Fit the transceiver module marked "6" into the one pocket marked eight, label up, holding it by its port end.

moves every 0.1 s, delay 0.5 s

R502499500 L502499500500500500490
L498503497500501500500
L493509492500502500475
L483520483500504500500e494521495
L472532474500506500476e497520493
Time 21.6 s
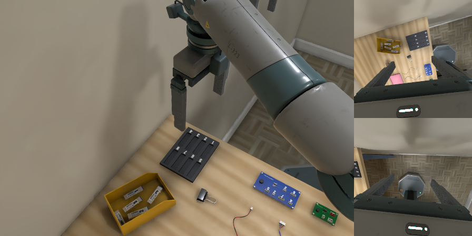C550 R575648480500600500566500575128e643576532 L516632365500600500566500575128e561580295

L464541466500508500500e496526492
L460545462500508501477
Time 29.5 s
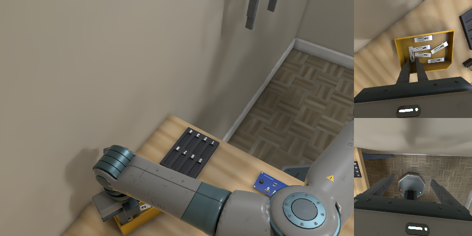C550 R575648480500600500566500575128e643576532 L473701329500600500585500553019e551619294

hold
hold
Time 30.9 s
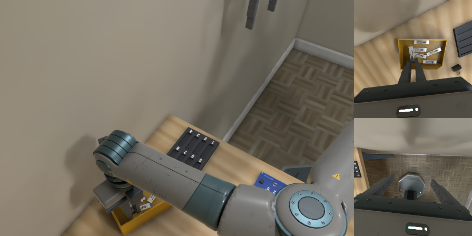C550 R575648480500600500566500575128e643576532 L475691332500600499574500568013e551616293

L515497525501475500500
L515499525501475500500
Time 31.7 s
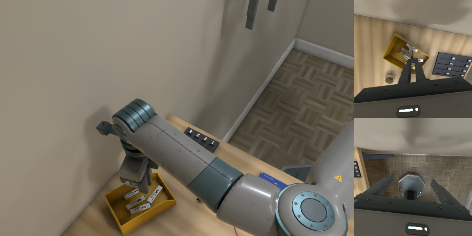C550 R575648480500600500566500575128e643576532 L483686347500600500526500597013e551617294

L515500526500475500500
L514500526500475500500
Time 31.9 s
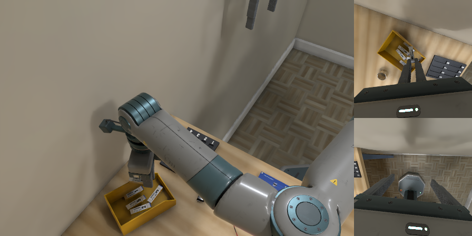C550 R575648480500600500566500575128e643576532 L486686351500600500512500599013e550620294

L515500526500474500500
L514501526500474500500
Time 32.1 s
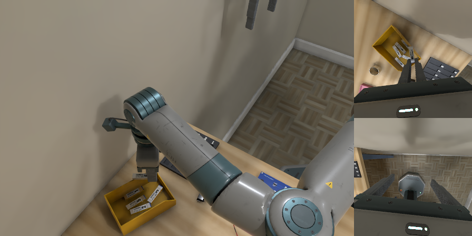C550 R575648480500600500566500575128e643576532 L488686355500600500497500600013e549623295

L515503526500474500500
L515505527500475500500e491518515
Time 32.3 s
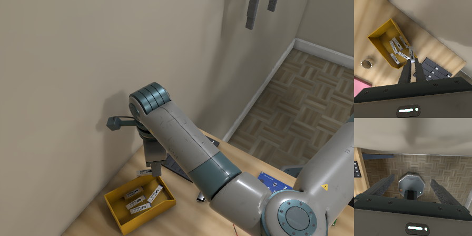C550 R575648480500600500566500575128e643576532 L490686359500600500483500599013e548626296

L515508527501475500500
L515512528501475500500
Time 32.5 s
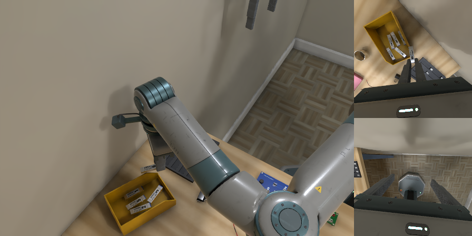C550 R575648480500600500566500575128e643576532 L492686363500600500469500595013e547631298

L516516528501475500500e492518516
L515521527500476500500e492516515
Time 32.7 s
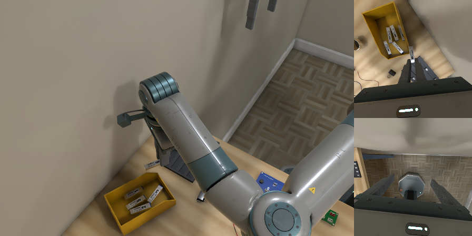C550 R575648480500600500566500575128e643576532 L494687366500600500459500591013e546634300

L514523524500478500500e494515513
L510520517500485500500e496512510
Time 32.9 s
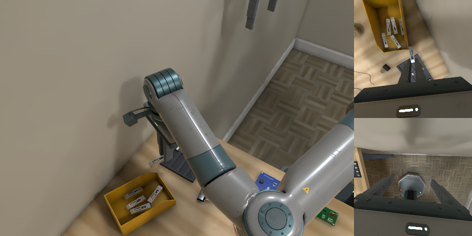C550 R575648480500600500566500575128e643576532 L497688372500600500443500582013e545638303

L506515510
L504509504501497500500
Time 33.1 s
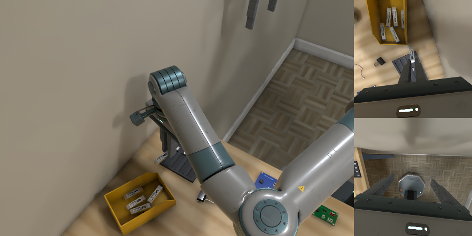C550 R575648480500600500566500575128e643575532 L498689375500600500435500576013e543640305

hold
hold
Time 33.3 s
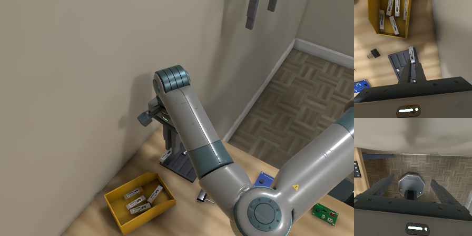C550 R575648480500600500566500575128e643576532 L501692379500600500425500566013e542642307

hold
hold
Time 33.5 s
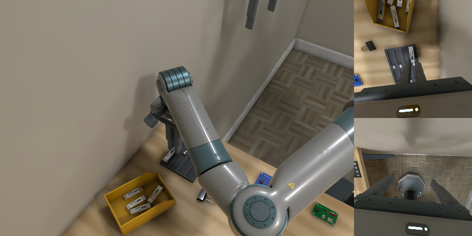C550 R575648480500600500566500575128e643576532 L503697383500600500418500557013e542644309

hold
hold
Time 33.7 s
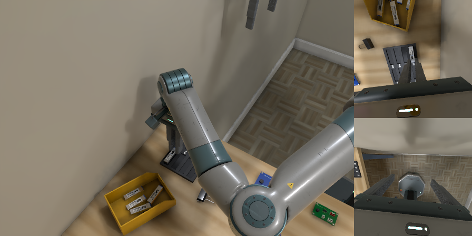C550 R575648480500600500566500575128e643575532 L503699384500600500417500556013e542645309

L500499500
hold
hold
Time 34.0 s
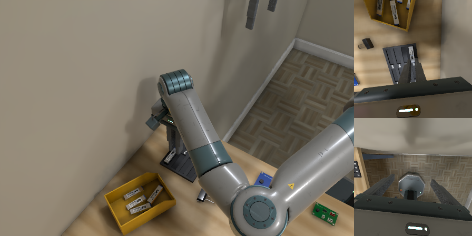C550 R575648480500600500566500575128e643575532 L503699384500600501417500556013e542645309

hold
hold
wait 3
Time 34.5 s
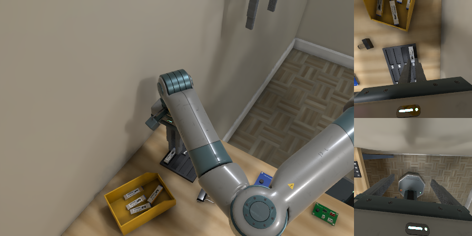C550 R575648480500600500566500575128e643575532 L503699384500600501417500556013e542645309

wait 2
L502499500499500500500
L502500500
L502502501
L502503500
L502504500
L502504500
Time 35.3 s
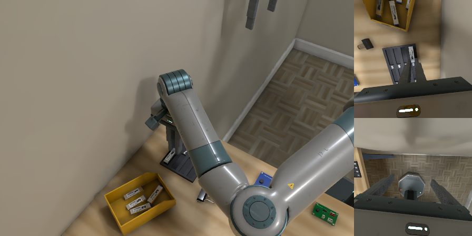C550 R575648480500600500566500575128e643575532 L503699384500600501417500556013e542645309

hold
hold
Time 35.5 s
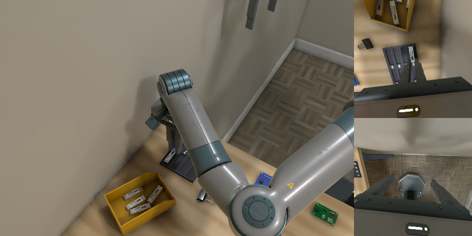C550 R575648480500600500566500575128e643575532 L503699384500600500417500556013e542645309

hold
hold
